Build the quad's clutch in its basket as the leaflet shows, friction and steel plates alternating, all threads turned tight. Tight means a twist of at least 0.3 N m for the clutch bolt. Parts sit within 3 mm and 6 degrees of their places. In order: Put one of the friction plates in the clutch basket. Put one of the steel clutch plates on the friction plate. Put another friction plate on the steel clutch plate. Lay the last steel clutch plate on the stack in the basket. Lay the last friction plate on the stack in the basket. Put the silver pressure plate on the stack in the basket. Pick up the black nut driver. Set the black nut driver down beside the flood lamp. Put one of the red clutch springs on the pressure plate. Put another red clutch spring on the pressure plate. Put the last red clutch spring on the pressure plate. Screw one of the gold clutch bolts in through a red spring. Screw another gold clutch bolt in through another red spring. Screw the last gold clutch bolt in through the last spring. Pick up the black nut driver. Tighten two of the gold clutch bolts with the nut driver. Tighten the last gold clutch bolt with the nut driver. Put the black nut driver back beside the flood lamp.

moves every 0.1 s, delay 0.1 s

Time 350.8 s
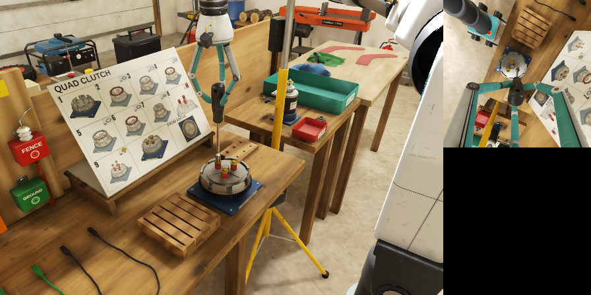C533 R497582428502600505428498570026t500483697i509514698m477506699e574518464

R499500499500526500500
R499500499500526500500
R500500499500526500500
R500500499500526500500
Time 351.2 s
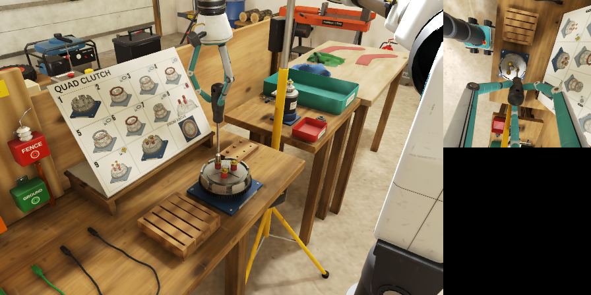C533 R496582428503600504447498585026t500483697i509514698m477506699e573518464

R500500499500525500500
R500500499500525500500
R499500499500525500500
R500500499500526500500
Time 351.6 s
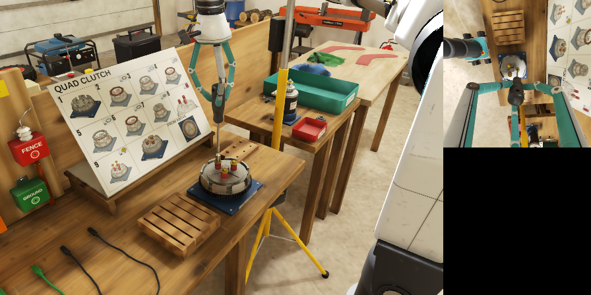C533 R496582428504600503472498596026t500483697i509514698m477506699e573518464

R500500499501526500500
R500500499501526500500
R500500499500526500500t500527489i468474481m546482478
R500500499500526500500
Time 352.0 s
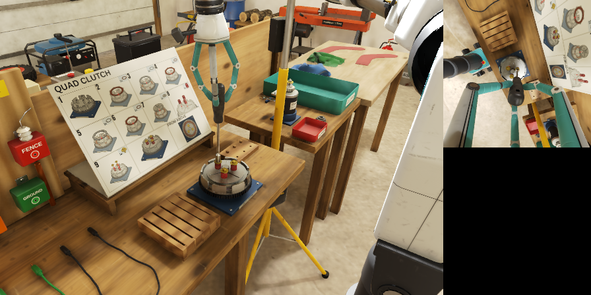C533 R496582429505600502504498600026t500483697i509514698m477506699e573518464

R500500500500526500500
R500499500500526500500
R500500500500526500500
R500500499500526500500
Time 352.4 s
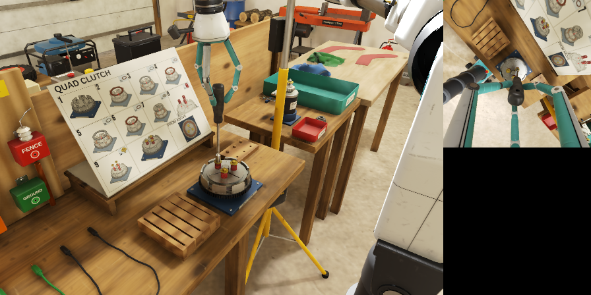C533 R496582429505600500528498596026t500483697i509514698m477506699e573519464

R501500499500526500500
R501499499500525500500
R501499499500525500500
R501500499500525500500
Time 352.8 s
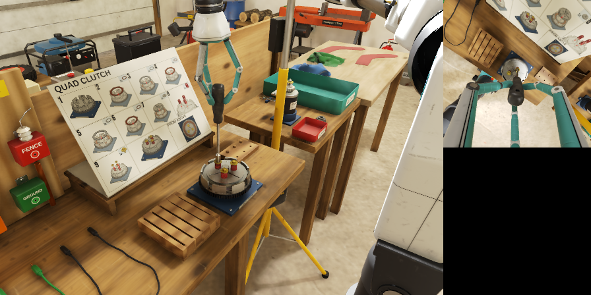C533 R496582429505600499553498585026t500483697i509514698m477506699e573519464

R501500499500526500500
R501500499500526500500
R501500500500526500500
R501500500500526500500
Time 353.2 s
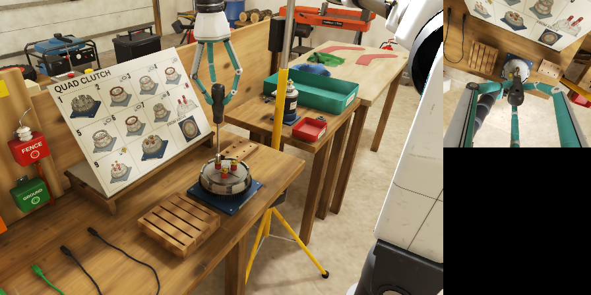C533 R496582429505600497577498564026t500483697i509514698m477506699e575519464

R501500500500526500500
R501500499500525500500
R501499499501525500500
R501500499501525500500
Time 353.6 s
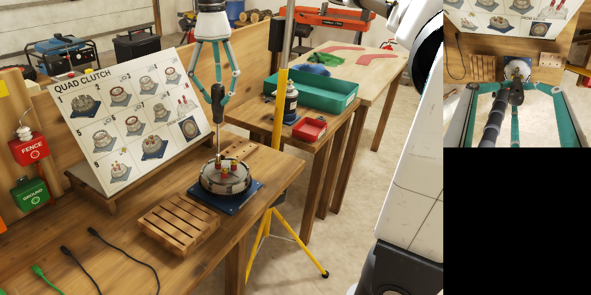C533 R496582430504600496590498543026t500483697i509514698m477506699e576519464

R501500499500526500500
R501500499500526500500
R501499499500526500500
R501499499500525500500
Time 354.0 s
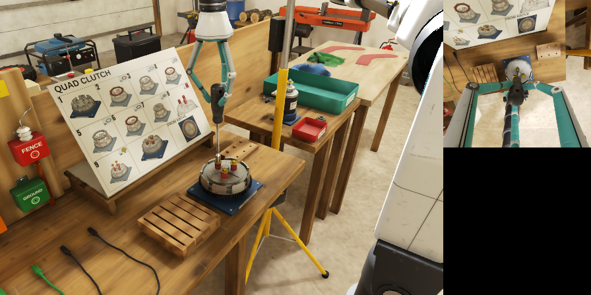C533 R497582430503600495599498513026t500483697i509514698m477506699e577519465

R501500499500525500500
R502500498500525500500
R502500498500526500500
R502499498500526500500
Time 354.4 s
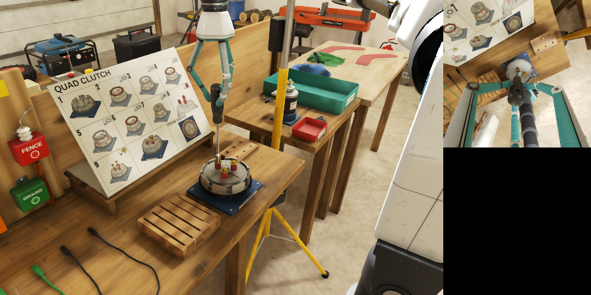C533 R497582430501600494599498486026t500483697i509514698m477506699e578520465

R501499499500526500500t500527490i467476481
R501500499500525500500
R501500498500525500500
R502500498500525500500
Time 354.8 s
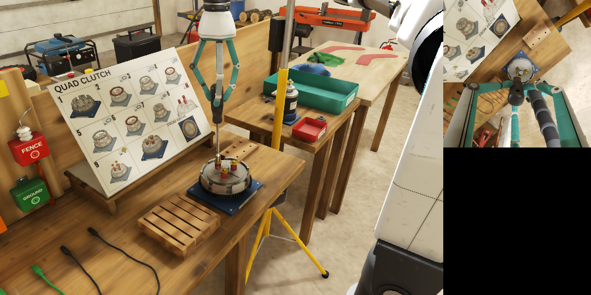C533 R497582430500600494591498459026t500483697i509514698m477506699e580520465

R502500498500526500500
R502500498500526500500
R501500498500526500500
R501499498501525500500
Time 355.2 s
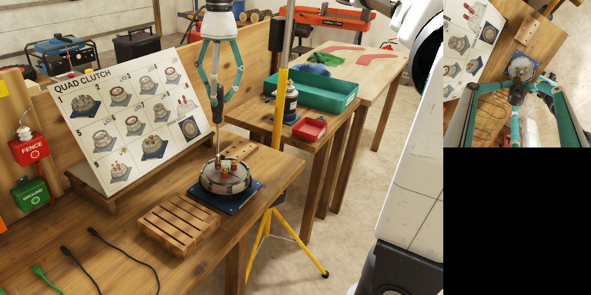C533 R497582430498600494576498435026t500483697i510514698m477506699e581520465

R501499498501524500500
R501499498500518500500
Rm545480477
hold
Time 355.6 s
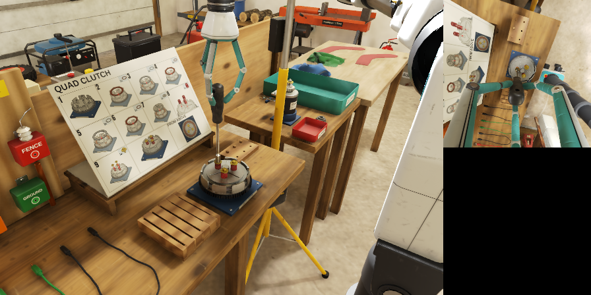C533 R498582430497600495561498421026t500482697i511513698m478507699e582519465

Ri464478481m544478477
hold
hold
hold
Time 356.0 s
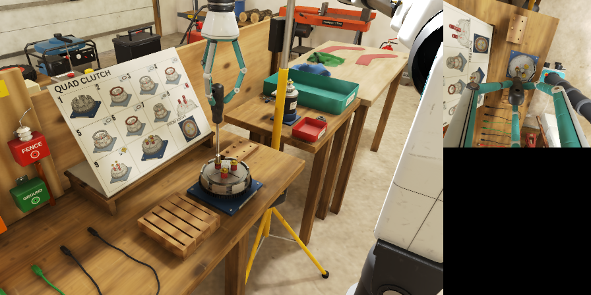C533 R498582430497600495560498420026t500483697i510514698m478507699e582519465

R500500498501502500500
R500500498501506500500
R501500498500509500500
R501500498500511500500
R501500498500511500500
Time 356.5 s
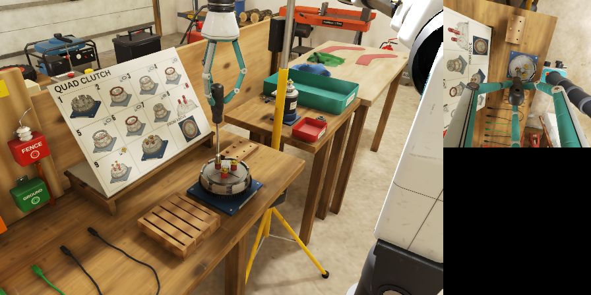C533 R498582430497600495554498416026t500483697i510514698m478507699e582519465

R501500498500511500500
R500500497500511500500t500526490i464479481m544477477
R501500498500512500500
R501500498500512500500
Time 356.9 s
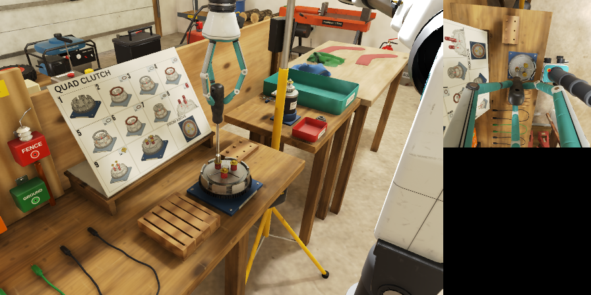C533 R498582430496600496544498410026t500482697i511513698m478507699e582519465

R501500498500512500500
R500500498500512500500i462482481m542475477
R500500498500512500500
R500499498500512500500i460484480m540473477
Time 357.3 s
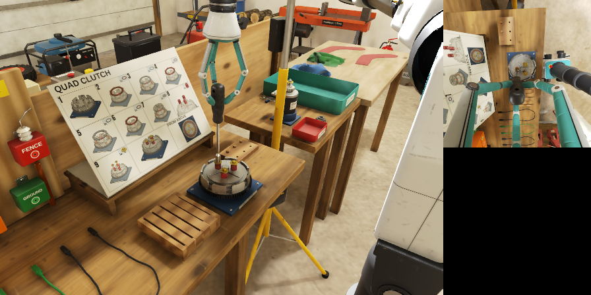C533 R498582430496600496534498406026t500482697i513512698m480509699e583519465

R501500498500512500500
R501500498500511500500i458486480m538470477
R501499498500509500500
R501499498500507500500i456488480m537468478
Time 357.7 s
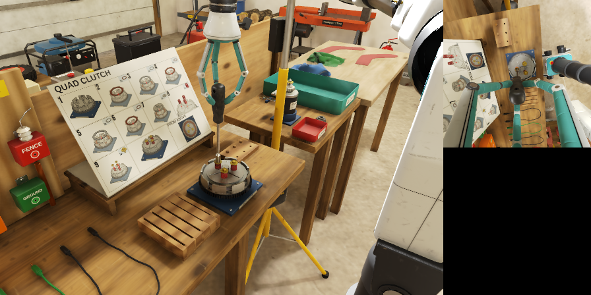C533 R498582430496600497523498403025t500482697i515511698m482510698e583519465

R500500498500506500500i455489480m536467478
R500499498500500500500
Rt501526490i454491479m535465477
hold
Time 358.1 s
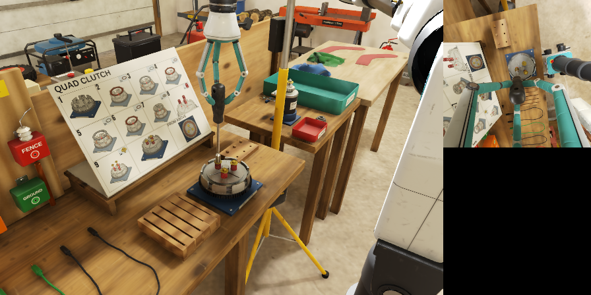C533 R498582430496600497522498403026t500482697i515511698m482510699e582519465

Rt501527490i453492479m534464477
Rt501527491i453493479m534464477
R501499499500501500500t501527491m534463477
R501499499500496500500t501527491i453494479
R500499499500491500500t501522492i461492483m531472482
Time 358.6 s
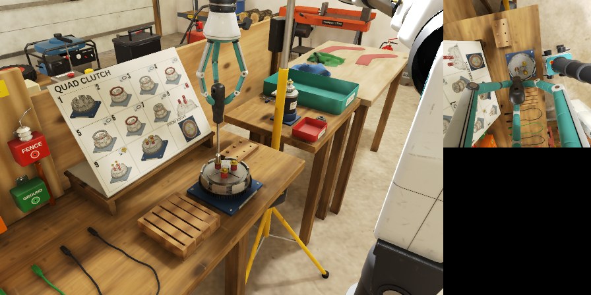C533 R498582430496600497524498403026t500481698i514511698m481509699e582519465

R500499499500492500500t500508498i485497496m511488496
R500499498500495501500t500499500i501500500m500501500
Rt500499500i502500500m500501500
Rt500499500m499501500
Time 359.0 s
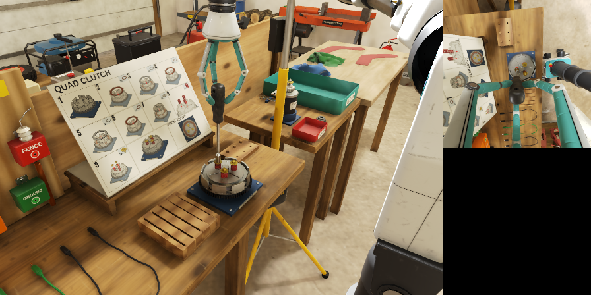C533 R498582430496600496532498405028t500480698i515512699m480509699e582519465

Rt500499500i500501500
Ri500501500
R498499498502500498500m500500499
R496498497504500496500t500499501i501498501m502500500
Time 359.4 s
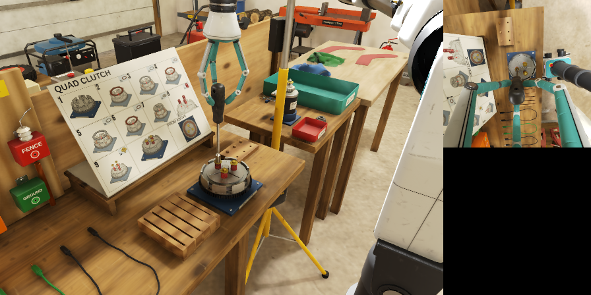C533 R498582430496600496532498405032t500478698i517512699m479511699e582519465

R496498496504500496500t500502501i499497501m504499500
Ri498497501
Rt500499500i500499500m500501500
Rt500510497i486492495m513493496
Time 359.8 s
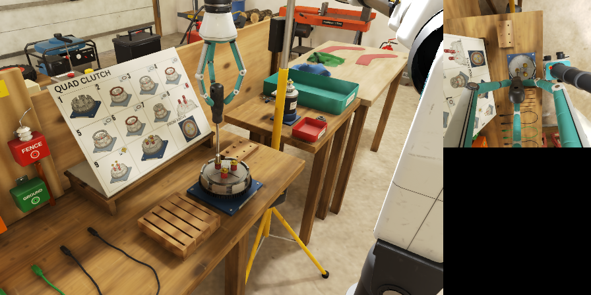C533 R497582429499600500532500405030t500479699i518511700m480511699e578518465

Rt500522492i471483487m528484488
Rt500532487i460477479m540477480
hold
Rt500529488
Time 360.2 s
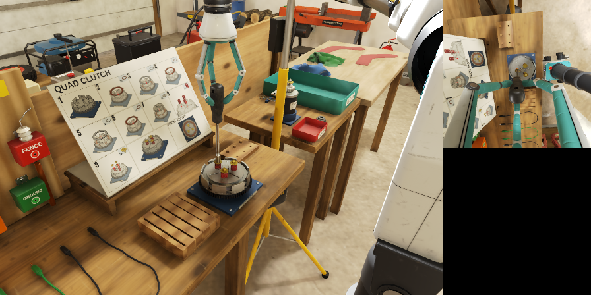C533 R497582429499600500532500405025t500482698i516510699m482510699e578518465

Rt500528489i461477479
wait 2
R500495498
R500491498
R501488498500499500500
R504488498500497500500
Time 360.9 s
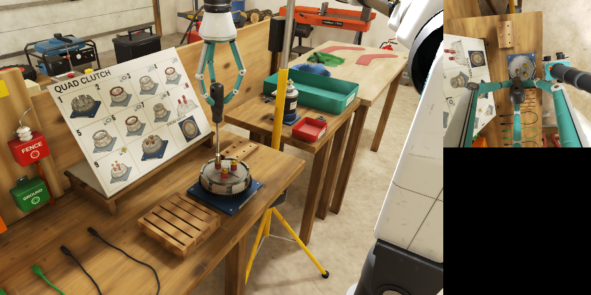C533 R497581429499600500532500405025t500482698i515510699m482510699e578518465

R509491498500492500500m540478479
R515495497500486500500
R521497497500481500500
R524498497499478500500
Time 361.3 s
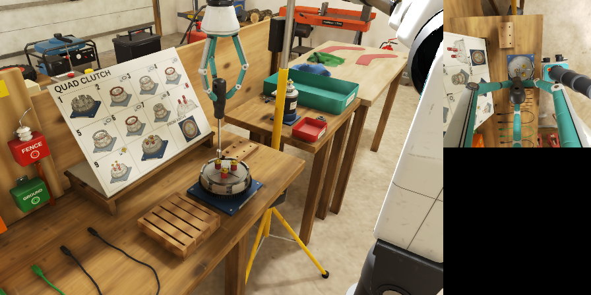C533 R500579429499600500541500409025t500482698i516510699m482510699e581517465

R523498497499479500500
R520499497499481500500
R514501497500487500500
R508504497500492500500
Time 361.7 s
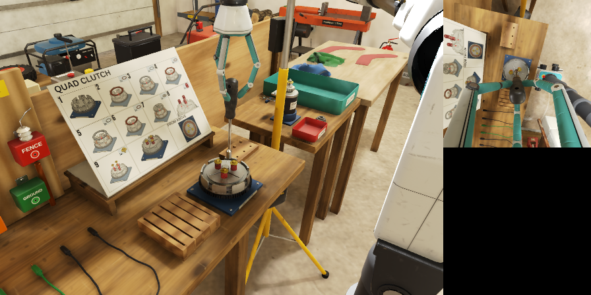C533 R506579429499600499558499419025t500482698i516510699m482510699e586519466

hold
R501502498
hold
Ri460478479m540478480
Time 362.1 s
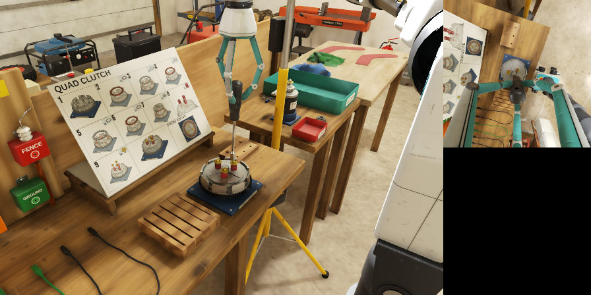C533 R508580428499600498564499423025t500482698i516510699m482510699e588520466

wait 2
R501499498
R502499498
R502499497
R503499497
R502500497
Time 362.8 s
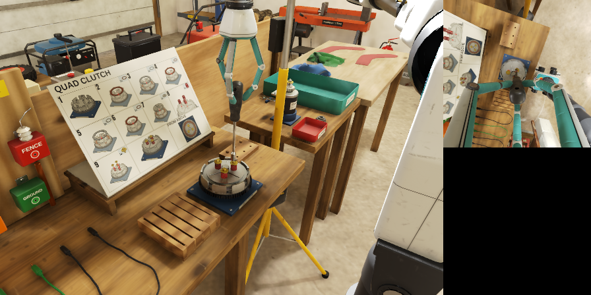C533 R509580428499600498564499423025t500482698i516510699m482510699e589520466

R502502497
R501504498t500527490i460478479m541479479
R501505498
R500504498
